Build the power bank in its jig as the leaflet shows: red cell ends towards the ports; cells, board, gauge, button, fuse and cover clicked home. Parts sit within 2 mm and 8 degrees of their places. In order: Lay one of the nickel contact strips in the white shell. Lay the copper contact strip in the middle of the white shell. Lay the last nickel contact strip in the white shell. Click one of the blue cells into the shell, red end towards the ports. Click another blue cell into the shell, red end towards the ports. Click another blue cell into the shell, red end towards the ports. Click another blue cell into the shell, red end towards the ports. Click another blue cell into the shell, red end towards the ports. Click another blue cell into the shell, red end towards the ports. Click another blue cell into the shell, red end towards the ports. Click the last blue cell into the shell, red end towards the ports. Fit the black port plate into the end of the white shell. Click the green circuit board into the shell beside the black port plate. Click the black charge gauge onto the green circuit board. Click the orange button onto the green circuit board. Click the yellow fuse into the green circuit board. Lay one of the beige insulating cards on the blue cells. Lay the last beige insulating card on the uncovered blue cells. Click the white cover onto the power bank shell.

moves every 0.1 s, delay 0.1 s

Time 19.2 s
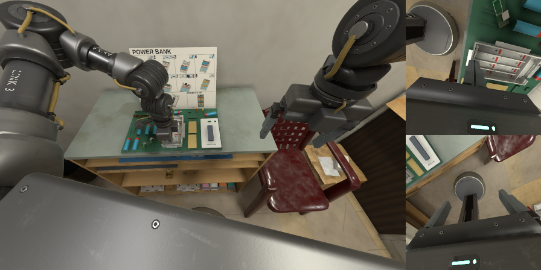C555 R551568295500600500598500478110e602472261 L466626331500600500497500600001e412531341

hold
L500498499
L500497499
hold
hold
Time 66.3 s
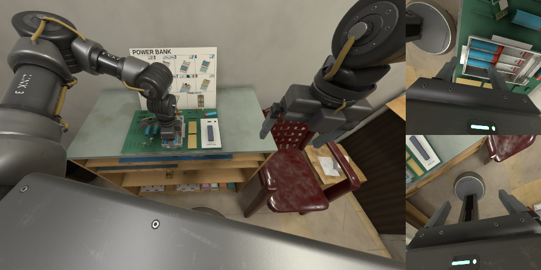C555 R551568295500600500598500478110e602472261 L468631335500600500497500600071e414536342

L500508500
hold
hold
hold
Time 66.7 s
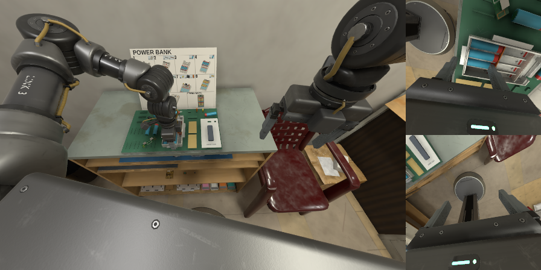C554 R551568295500600500598500478110e602472262 L468631336500600503497498600071e414536343

L500500500
L500493500
L504486504497503500500e501487498
L508480509499508500500e505483498
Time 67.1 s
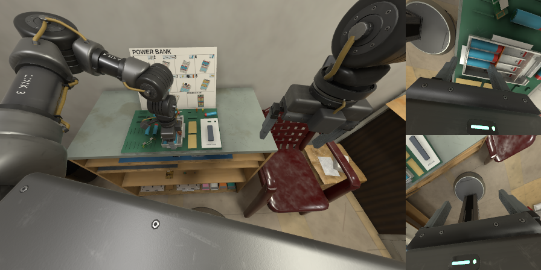C555 R551568295500600500598500478110e602472261 L469629336500600500498500600071e414534341

L515480515500514500500e512482499
L521482521500518500500
L527489529500524500500
L532497534500529500500
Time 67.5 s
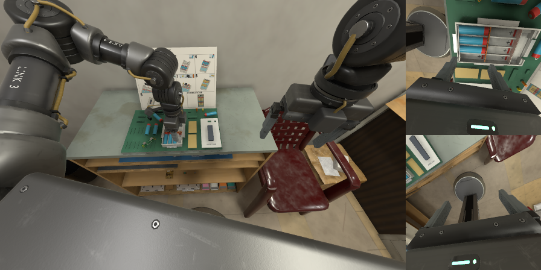C555 R551568295500600500598500478110e602472261 L476621344500600500521500598071e420528342

L536503538500533500500
L537505539500534500500
L538505539501535500500e547501503
L538505539501535500500e549499500
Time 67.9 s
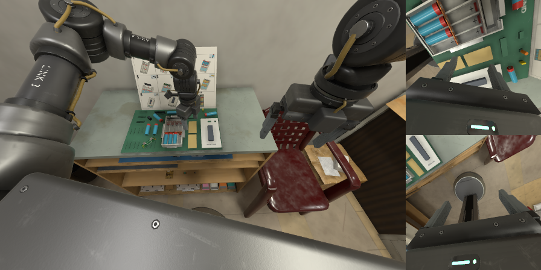C555 R551568295500600500598500478110e602472261 L490623358500600499562501579071e436529344

L538505540501534500500
L537505540501534500500
L533504535501530499500
L528504529501525499500
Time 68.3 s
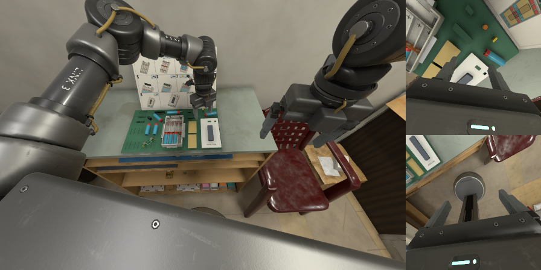C555 R551568295500600500598500478110e601472261 L505625373500600499590501544071e456530342

L521503522501519500500
L515502516501514500500
L508501509501508500500
hold
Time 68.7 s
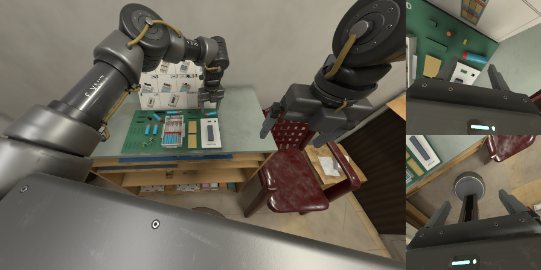C555 R551568295500600500598500478110e601472261 L511626380500600500597500525071e467533340

hold
hold
hold
hold
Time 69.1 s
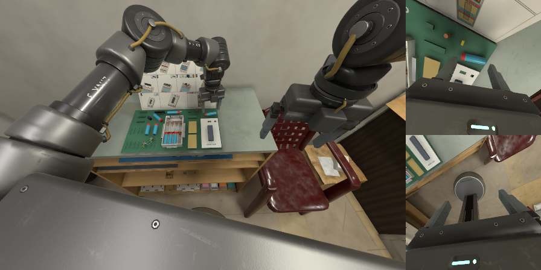C555 R551568295500600500598500478110e602472261 L511626380500600500597500524071e468533340

hold
L500503500
L499506500
L499510500500501500500
L499512500
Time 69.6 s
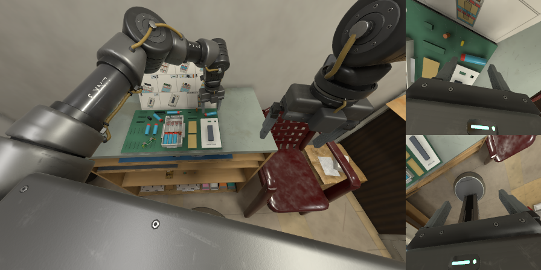C555 R551568295500600500598500478110e602472261 L511628380500600500597500524071e468535340

L500512500
L500508500
L500504500
hold
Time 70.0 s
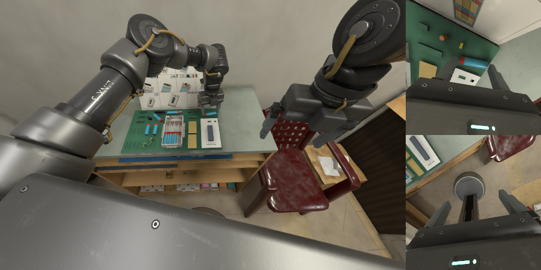C555 R551568295500600500598500478110e602472261 L511631380500600500597500523071e468537340

hold
hold
L500500500500500500484
hold
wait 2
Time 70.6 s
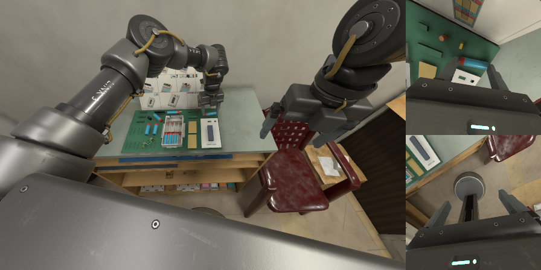C555 R551568295500600500598500478110e602472261 L511631380500600500597500523064e468537340

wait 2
L499497499500501500500
L499491498500502500500
L495485495500506500500
L491483490500512500500
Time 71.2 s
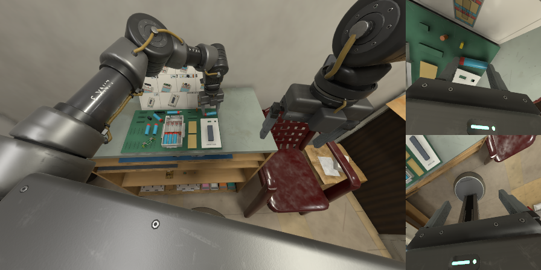C555 R551568295500600500598500478110e602472261 L511630379500600500598500522064e466534340

L485483483500521500500
L479485477500529500500
L472489470499537500500e461479503
L467495465499544500500e456484503
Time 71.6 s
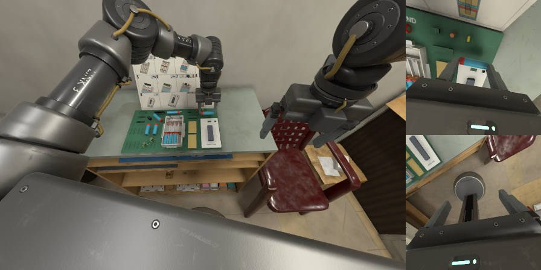C555 R551568295500600500598500478110e602472261 L504623373500600501600500491064e455525341

L464500461499548500500
L463502460499550500500e458490500
L463503459499550500500e459493499
L463503460500550500500
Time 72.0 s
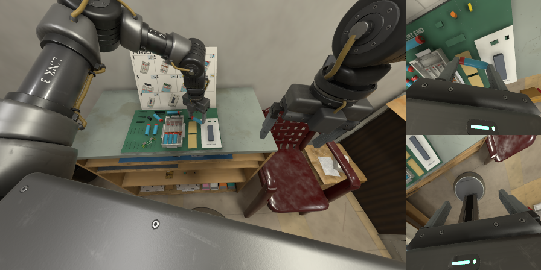C555 R551568295500600500598500478110e602472261 L490623358500600500573500432064e438521342

L465503462500547500500e465497497
L470502468499541500500e469502498
L477501475499532501500e476504499
L482502481500524501500e484500498
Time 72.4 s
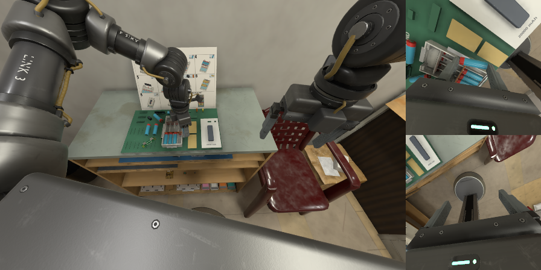C555 R551568295500600500598500478110e602472261 L478625344500600500522500402064e426521341

L489501488500516500500
L495500494
hold
hold
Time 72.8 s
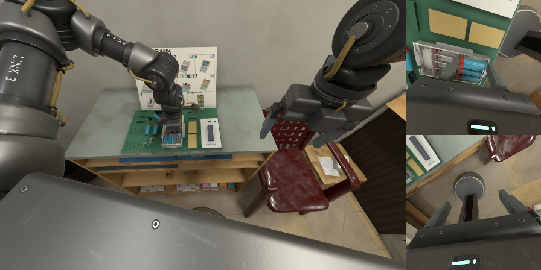C555 R551568295500600500598500478110e602472261 L474625340500600500503500400064e423520340

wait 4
L500500500
L501501500
L501503501
L501504501
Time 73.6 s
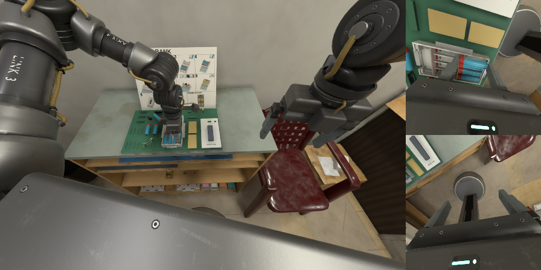C555 R551568295500600500598500478110e602472261 L474625340500600500503500400064e423521340

L501505500
L500505499
L500505499
L500505500
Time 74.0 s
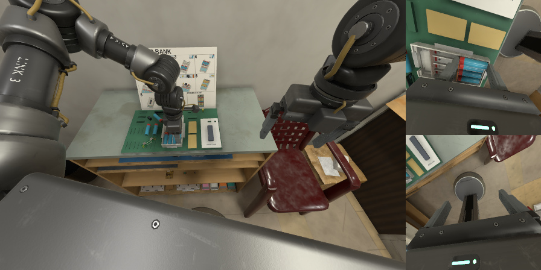C555 R551568295500600500598500478110e602472261 L474627340500600500503500400064e424522341

L500505500
L500505500
L500504500
hold
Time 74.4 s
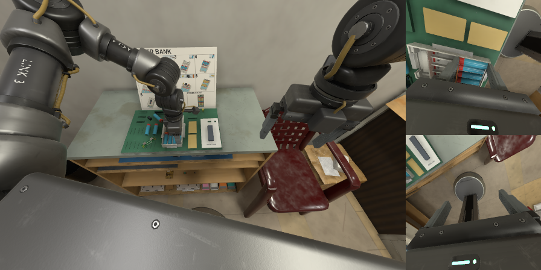C555 R551568295500600500598500478110e602472261 L474629340500600500503500400064e424523341

hold
hold
L500500500500500500510
L500500500500500500507
hold
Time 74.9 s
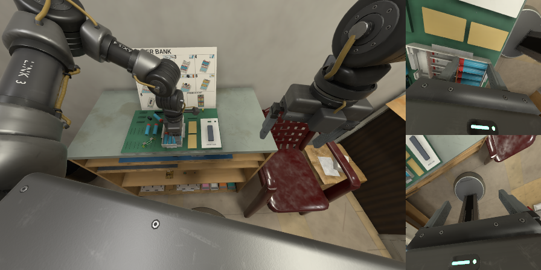C555 R551568295500600500598500478110e602472261 L474630340500600500503500400074e424524342

hold
L500499500
L500498500
L499498495
L498499486
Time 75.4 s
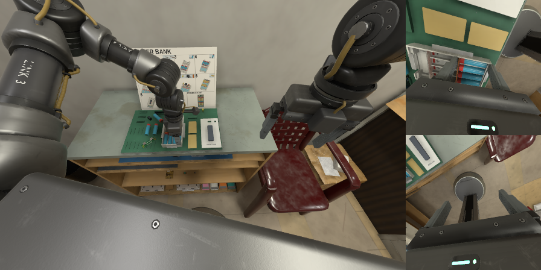C555 R551568295500600500598500478110e602472261 L474629340500600500503500400071e424524341

L497501484
L498505490
L499508497
L500510500
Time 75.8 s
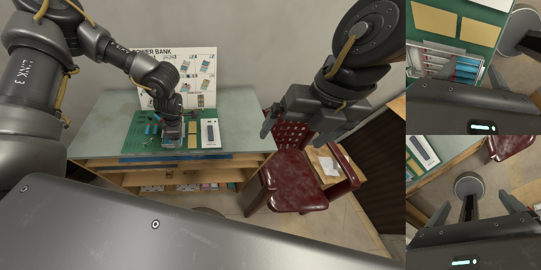C555 R551568295500600500598500478110e602472261 L473630336500600500503500400071e424525342

L500508500e501510502
Le500509502
hold
hold
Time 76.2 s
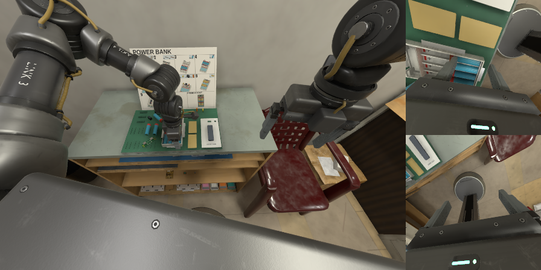C554 R551568295500600500598500478110e602472262 L473631336500600502504502400071e424526343

L500500500
L499493500
L494486503
L488481505
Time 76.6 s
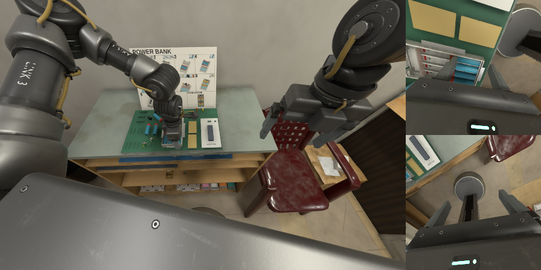C555 R551568295500600500598500478110e602472261 L473629336500600501504501400071e422524341

L478480509
L470483513
L461492518e457502488
L454501521e452513487
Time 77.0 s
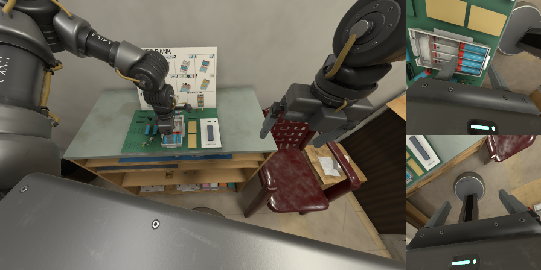C555 R551568295500600500598500478110e602472261 L464622340500600500503500400071e409521337

L449506523
L449507523e456518484
L454506520e462519485
L461506517
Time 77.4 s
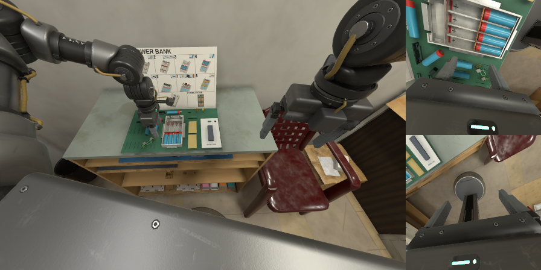C555 R551568295500600500598500478110e602472261 L447624348501600500503500400071e395526332

L471505513
L479504510
L489501505
L496500502
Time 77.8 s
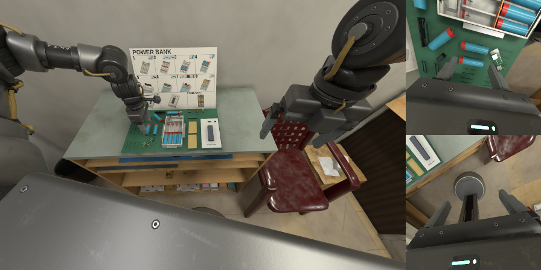C555 R551568295500600500598500478110e602472261 L434626354500600500503500400071e385531328

hold
hold
hold
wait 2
L500505500
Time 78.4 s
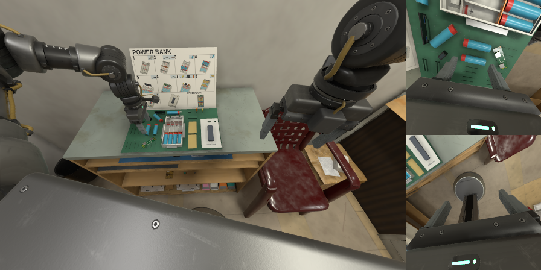C555 R551568295500600500598500478110e602472261 L433626354500600500503500400071e385531328

L500510500
L500514500
L500514500
hold
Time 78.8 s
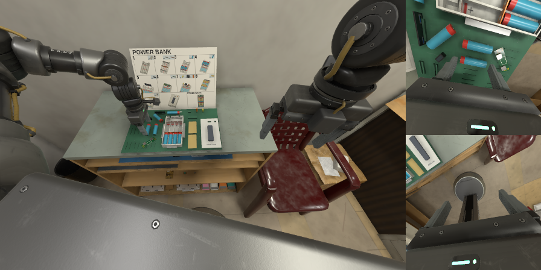C555 R551568295500600500598500478110e602472261 L433631354500600500503500400071e385533329

L500503499
hold
hold
L500500500
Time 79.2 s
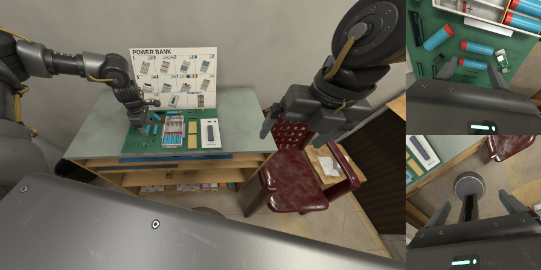C555 R551568295500600500598500478110e602472261 L433632354500600500503500400071e385534329

L500500501500500500484
hold
hold
hold
hold
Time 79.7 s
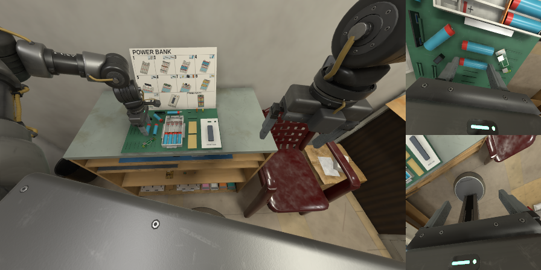C555 R551568295500600500598500478110e602472261 L433632354500600500503500400064e385534329

hold
L501497500
L502491500
L507486500
L514484501
L524485503
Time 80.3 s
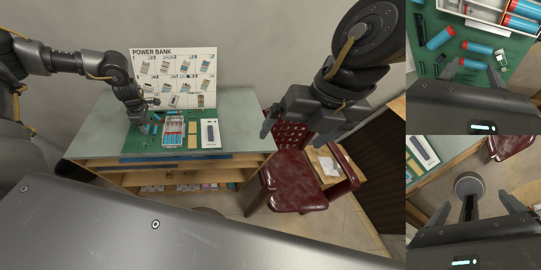C555 R551568295500600500598500478110e602472261 L435628354500600500504500400064e387532329

L533487504
L539492505
L540498505
L535502504e532497514
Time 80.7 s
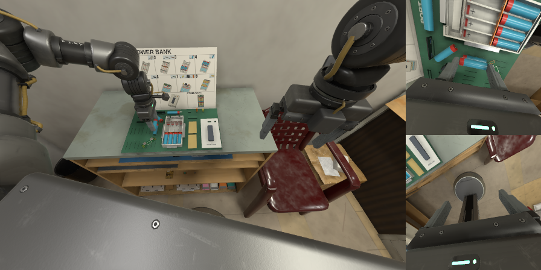C555 R551568295500600500598500478110e602472261 L446624355500600500503500400064e395529334

L527503503
L517502502
hold
L502500500
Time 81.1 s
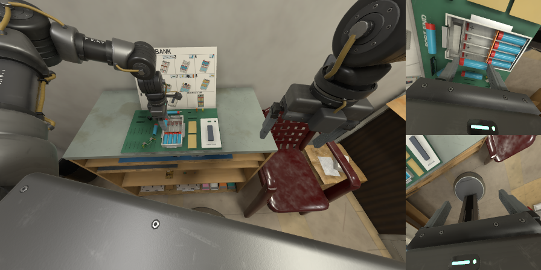C555 R551568295500600500598500478110e601472261 L457625357500600500503500400064e406528338

hold
hold
hold
hold
hold
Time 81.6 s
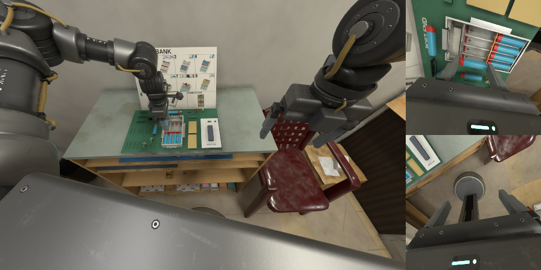C555 R551568295500600500598500478110e602472261 L457625357500600500503500400064e406529338

hold
L500500499
L500501499
L500504499
L500505500
L500506500
L500506500
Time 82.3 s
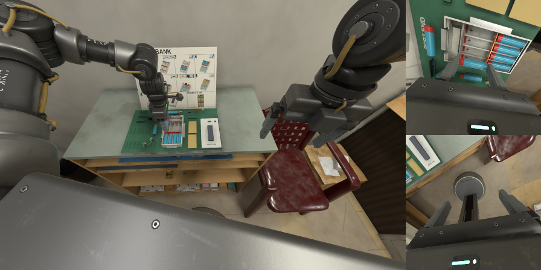C555 R551568295500600500598500478110e602472261 L457626357500600500503500400064e406530339

L500506500
L500505500
L500506500
L500506500
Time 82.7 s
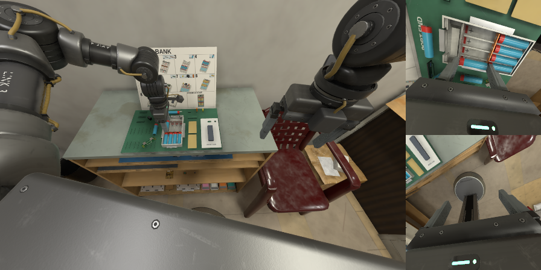C555 R551568295500600500598500478110e602472261 L457628357500600500503500400064e406531339

hold
hold
hold
L500500500500500500510
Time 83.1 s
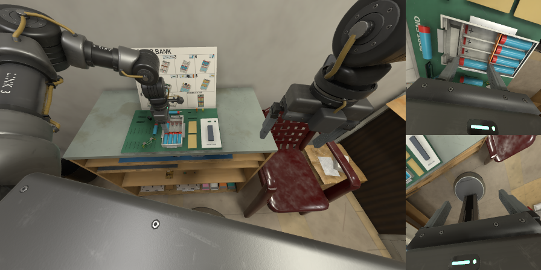C555 R551568295500600500598500478110e602472261 L457630357500600500503500400064e406532339

L500500500500500500507
hold
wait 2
L501498499
L501497501
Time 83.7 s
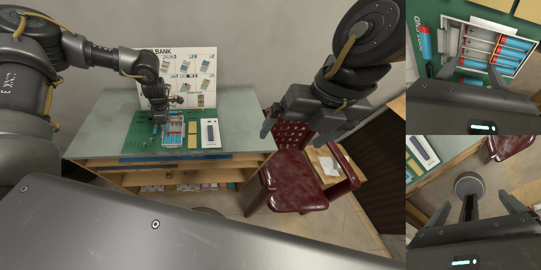C555 R551568295500600500598500478110e602472261 L457630357500600500503500400071e406532339

L500497506
L500499511
L500503510
L500507505
